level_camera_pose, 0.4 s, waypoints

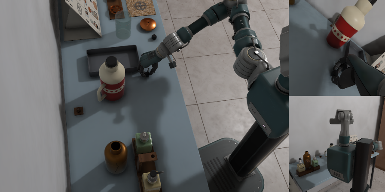R 94 1333 940, 0 100 0, -99 0 -15, 17, tips 15 32 124, 24 64 126, 6 62 125, -10 40 62, -21 39 56. Base. Camera 1357, 5 85 52, 100 -6 0
R524833485500600500401500485017t500500500i500500500m500500500r500500500l500500500 B500500500

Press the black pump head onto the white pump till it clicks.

R523823476500600500400500496001t502515496i499493498m500494498r500501495l500501497
